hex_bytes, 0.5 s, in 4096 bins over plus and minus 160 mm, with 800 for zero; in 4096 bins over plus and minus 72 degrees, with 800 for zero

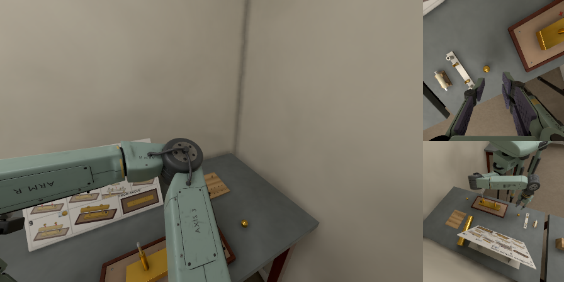R -374 377 103, 1 100 0, 100 -1 -4, 36. Base. Camera 518, 0 41 91, 100 0 0

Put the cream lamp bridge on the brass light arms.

77C34BA287FF7F955AB41800800800
